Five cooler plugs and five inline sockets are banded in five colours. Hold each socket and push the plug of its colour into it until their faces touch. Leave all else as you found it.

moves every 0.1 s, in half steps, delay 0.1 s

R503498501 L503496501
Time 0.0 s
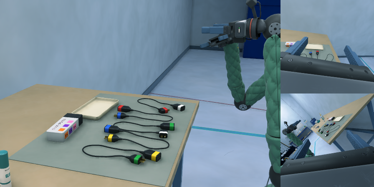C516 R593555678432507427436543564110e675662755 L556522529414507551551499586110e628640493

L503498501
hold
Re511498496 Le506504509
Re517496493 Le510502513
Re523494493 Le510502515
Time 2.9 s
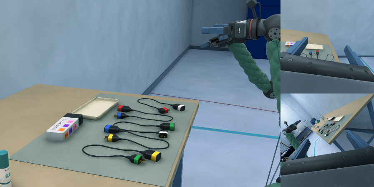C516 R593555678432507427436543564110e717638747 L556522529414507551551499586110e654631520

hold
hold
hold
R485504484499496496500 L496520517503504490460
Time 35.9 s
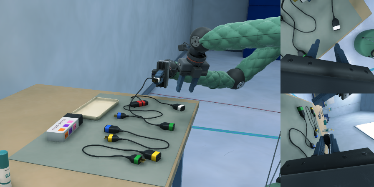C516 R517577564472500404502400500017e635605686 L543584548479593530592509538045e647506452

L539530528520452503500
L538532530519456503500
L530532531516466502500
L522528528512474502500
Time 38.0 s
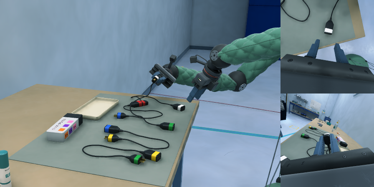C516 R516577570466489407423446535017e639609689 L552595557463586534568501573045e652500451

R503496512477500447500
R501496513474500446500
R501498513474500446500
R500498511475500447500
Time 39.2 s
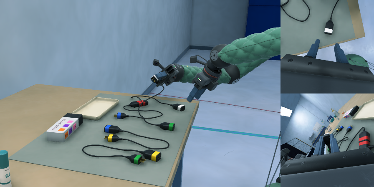C516 R515579577451491413436571529017e634602709 L552595557463586534568501573045e652500451

R504498511474498446500
R503498512476500445500
R501498514478500449500
R503498514480500454500
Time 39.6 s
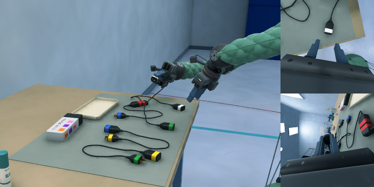C516 R514579579448496414470594513017e627589721 L552595557463586534568501573045e652500451

R504498509483498464500
R503496507489498472500
R504498505494500485500
hold
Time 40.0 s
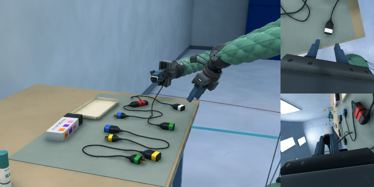C516 R514580581448500414498600501017e622579727 L552595557463586534568501573045e652500451

R504498500500500500500
hold
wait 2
R504494500
hold
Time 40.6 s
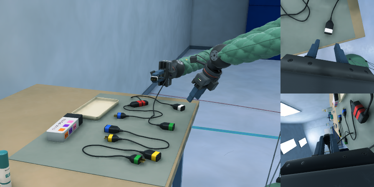C516 R514580581448500415500600500017e622578728 L552595557463586534568501573045e652500451

R504494500
hold
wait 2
L487506516493498494500
L469514531487498488500
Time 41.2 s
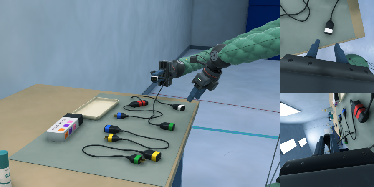C516 R515580581448500415500600500017e622577728 L552595557463586534568501573045e652500451

L457524543482500481500
L453528544479498478500
L461532543479498480500
L471532535486498486500e430590547
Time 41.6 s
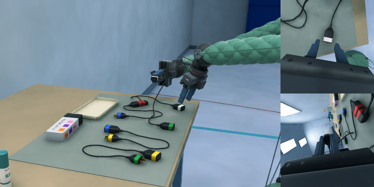C516 R514580581448500415500600500017e622577728 L544600564474594523567501574045e637522456

L483530522493500492500e454560535
R506492500500500500500 L492524512497500497460e474538521
L500516504498500501460
L500504500499500503460
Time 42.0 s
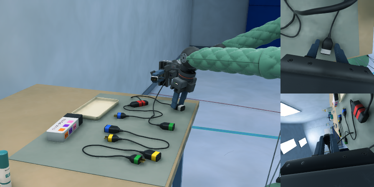C516 R515580581448500415500600500017e621576728 L539607569481597516567501574045e627535462

L502500499500500500467
R503496501
L503500501
hold
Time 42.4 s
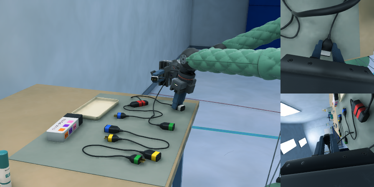C516 R515580581448500414500600500017e621576728 L538608569481597516567501574029e627535463

R503494501
hold
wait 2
R516492509491512506500 L501480502
R530490516485524510500 L498458501500498500500
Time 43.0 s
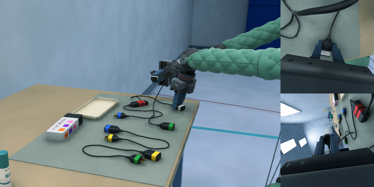C516 R515580581447500415500600500017e621576728 L538608569481597516567501574029e627535463

R536490520484532513500 L493440498500490500500
R533488519487534510500 L487436494500478500500
R527492515490536506500 L472438489500464500500
R522494513493538503500e493498483 L457444485500452500500
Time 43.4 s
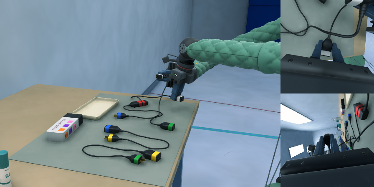C516 R520579585432488428492599491017e624578733 L536598569480597515561501579029e627533463

R520498507496540500500e492500473 L447454484500446500500
R517496504499540496500 L445464487498444501500
R516500498503538492500 L446472493498444501500
R515498494506536489500 L448474499499444503500
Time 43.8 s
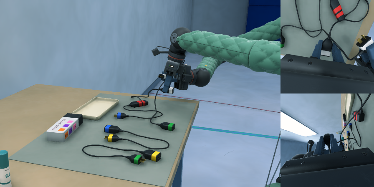C516 R524579587413487453490599491017e623578730 L524588565476597505522501598029e622536466

R510498487508534486500e480496439 L451478502499444503500
R503500481509530486500 L453480506500446500500
R490498474508520488500 L451480513500448500500
R477498475504510494500 L455480516498452501500
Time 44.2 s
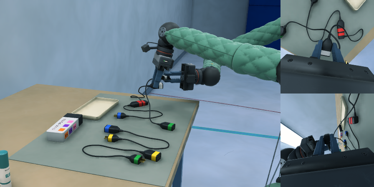C516 R525580583403498474498600499017e619578719 L513584566476597495481500598029e612543475

R483496483 L461480520499458503500
L471480524501466502500
L498484527500480500500
L519488527498490501500
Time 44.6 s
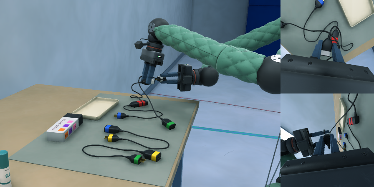C516 R521580581403500478500600500017e618577712 L505581570479597489455500589029e603548484

L519494516499496503500
R506494498
hold
hold
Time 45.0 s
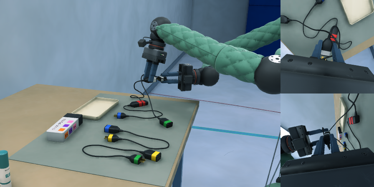C516 R522580581403500477500600500017e618577712 L508580572478597487452501588029e602549486

hold
R514496509 L506486498
R522496517 L509476494
R516500530 L510470492
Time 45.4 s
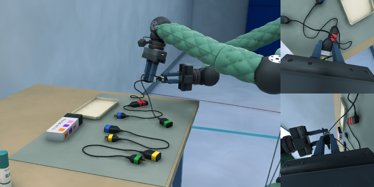C516 R523580582403500477500600500017e618577713 L508579572478597487452501588029e602549486

R507502540e505498528 L509466490
R498504539 L506468489
R493504537 L507470491
R493502531 L507472491
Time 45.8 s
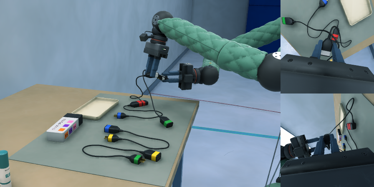C516 R523581589403500477500600500017e619577720 L509574569478597487452501588029e603547484

R494500524 L506476493
R500498515 L505484496
L504492499
hold
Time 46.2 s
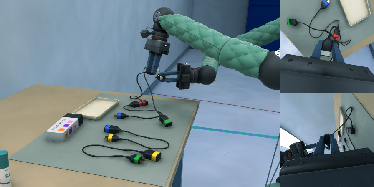C516 R522582593403500477500600500017e620577724 L510571568478597487452501588029e604545483

hold
L503494501501500497500
L501492502506500489500
L500490500513498478500
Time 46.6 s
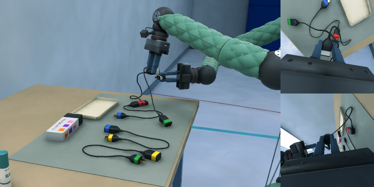C516 R522582593403500477500600500017e621577724 L510570568480597488453501588029e603545483

R503498501 L500488500517498472500
L503488501518500469500e479504523
R497500497 L503488501518500469500e478496521
R490504491 L503486501516500470500e476484520
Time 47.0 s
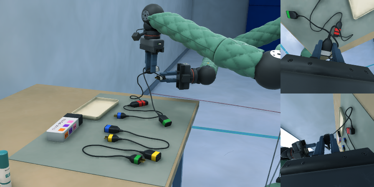C516 R522582593403500477500600500017e621577724 L510569568501600500452500588029e601545486

R492504480 L503486501516500470500e474480521
R501502470 L503486501516500470500e476482520
R511500463 L502488499515500473500e478482520
R515500462 L500488500513500478500e479484519
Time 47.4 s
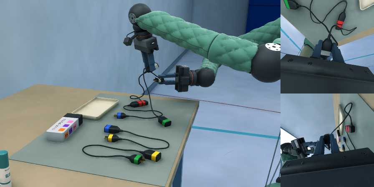C516 R520583588403500477500600500017e620578720 L510567568524596512452500588029e597541488

R519498467 L503488501508500488500e484490515
R520498469 L503492501e490504513
R519496473 Le490506513
R516496476
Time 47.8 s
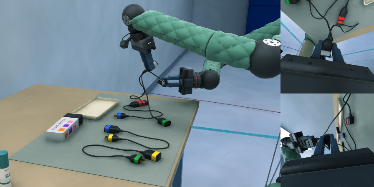C516 R523584581403500477500600500017e619579713 L509566568531594517452500588029e596537488

R513496480
R510496483
R507496491
hold
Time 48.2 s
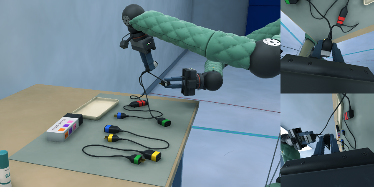C516 R526584576403500477500600500017e619580709 L509566568531594517452500588029e596537488

hold
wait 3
R503498501
hold
hold
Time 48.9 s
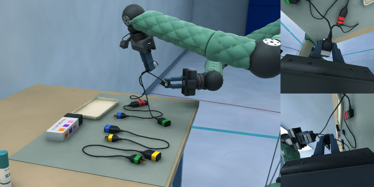C516 R526584576403500477500600500017e619580709 L509566568531594517452500588029e596537488

hold
L504514500492500512500
L504532500484500524500
L506536500480500531500
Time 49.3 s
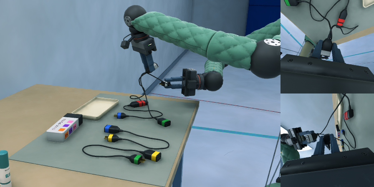C516 R526584576403500477500600500017e619580709 L509568567528595515452500588029e597537488

L504532499481500533500
L501530497480500531500
L502528499480500531500
L504530500480500531500
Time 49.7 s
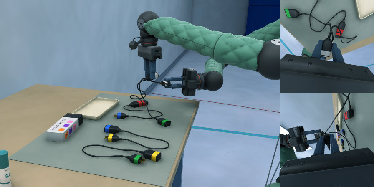C516 R526584576403500477500600500017e619580709 L510577567503600498452503588029e601537484

L507530502481500529500
L513524506487500520500
L519520510494500511500
R503496503 L516512507498500505500
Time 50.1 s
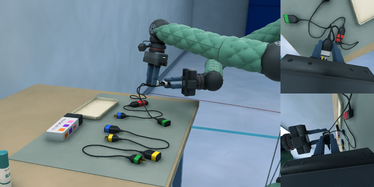C516 R526584576403500477500600500017e619580709 L511584567485598486451504587029e603538481

hold
L503496501
hold
hold
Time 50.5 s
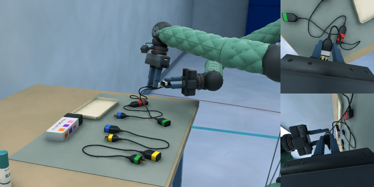C516 R526584576403500477500600500017e619580709 L512585568483598486451504587029e604538480

R500496500499500498500
R499496498501500497500
R497496497501498497500
R497498497e493492488
R495498498
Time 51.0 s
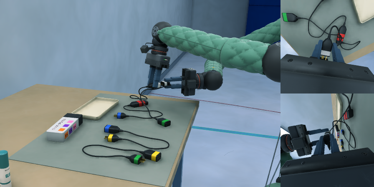C516 R525584576403502476502600500017e619580709 L512585568483598486451504587029e604538480

R494496496
R493496494
R491496495
R489498494
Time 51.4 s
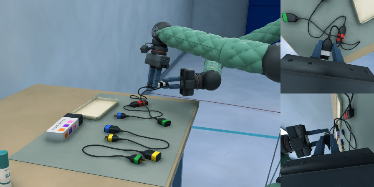C516 R523584575403502476502600500017e618579708 L512585568483598486451504587029e604538480

R486498491
R481498490
R479496489
R484496493500500500500
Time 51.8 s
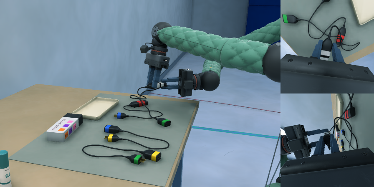C516 R521584573403502476502600500017e618579706 L511585567482597485451504587029e604538480

hold
hold
R498496501
R506496504
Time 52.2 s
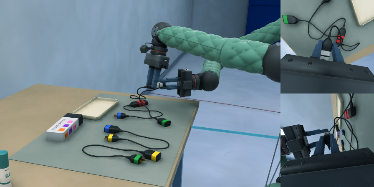C516 R520584573403502476502600500017e617578705 L511585567482597485451504587029e604538480

R509496505
R509496507
R509496505
R505496502
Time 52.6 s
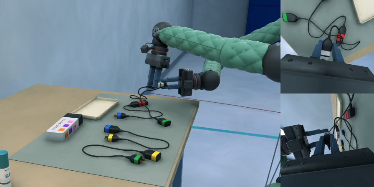C516 R522584574403502476502600500017e618579706 L512585568483598486451504587029e604538480

hold
hold
R505496502500500500517
hold
hold
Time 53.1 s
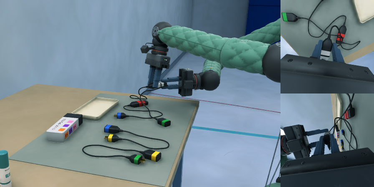C516 R522584574403502476502600500017e618579706 L512585568483598486451504587029e604538480

hold
hold
hold
R524496506e501500502
R547494511e505506513 L503500501
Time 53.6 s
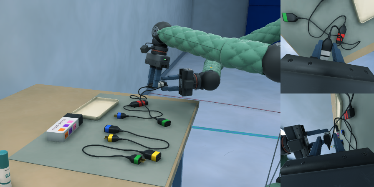C516 R522584574403502476502600500034e618579707 L512585568483598486451504587029e604538480

R567488517e511512522 L502518506499490503500
R574484518e511514523 L503540507500478504500
R567480517e508508520 L503552507501472504500
R557478514 L502558506501470504500
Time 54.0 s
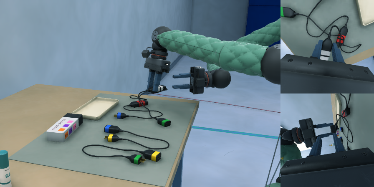C516 R536582578403502476502600500034e620581713 L512591569483597484442503582029e604540481

R545478510 L501558504500478504500
R535482508 L503554503499486503500
R521488505 L503542503501494502500
R510494503 L503530503501498502516
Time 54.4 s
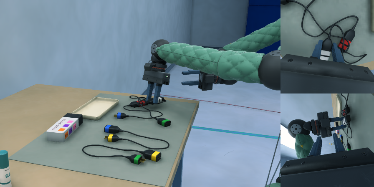C516 R545579580403502476502600500034e621582717 L512604569484597482431502572029e603545483

L503516501500500500500
L501502502
L501500502
hold
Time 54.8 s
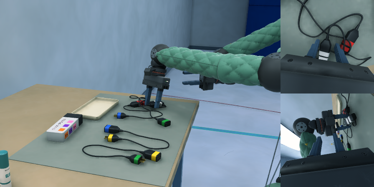C516 R545579580403502476502600500034e621582717 L512608570484597482431502572045e603547484

hold
hold
hold
hold
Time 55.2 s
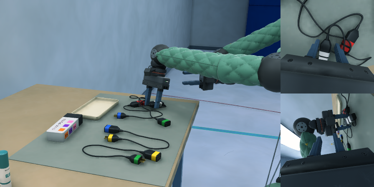C516 R545579580403502476502600500034e621582717 L512608570484597482431502572045e603547484

R485498510501514502500 L506470504
R466498518501530502500e495510450 L507444506500502500497
R462498519499538503500e496512435 L491430493501512497500
R467500519499538503500e499512432 L472436477503524492500
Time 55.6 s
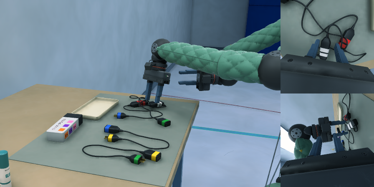C516 R540579582401501490501600500034e621583712 L512600570484597483432502573042e603545483

R467500519501540502500e499512427 L458450465505532491500
R467498519501540502500e497506428 L452468461503536492500
R469498519501536502500 L452480459503536490500
R472498517501530502500 L453484463503536490500
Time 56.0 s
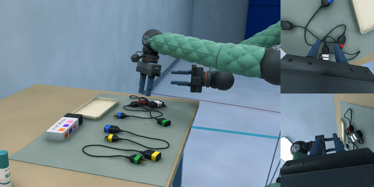C516 R532580586402500518500600500034e621585699 L503592562487598489452503588042e603541482

R485498512 L455488462505536490500
R498496505498506501500 L455488462505536491500
L455490462503536492500
L454494460503536492500
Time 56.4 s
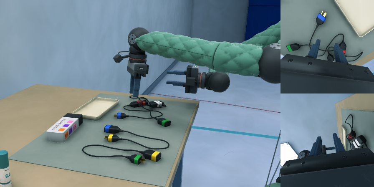C516 R529580588404500528500600500034e621585693 L492590553492600495477503597042e601540484

L453502458503534490500
L450506455503534492500
L458512465502526495500
L469516471500518496500
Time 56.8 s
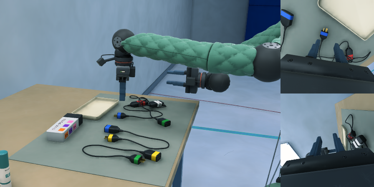C516 R529580588404500528500600500034e621585692 L481592544498600499502501600042e597540488

L485510484499510498500
hold
hold
hold
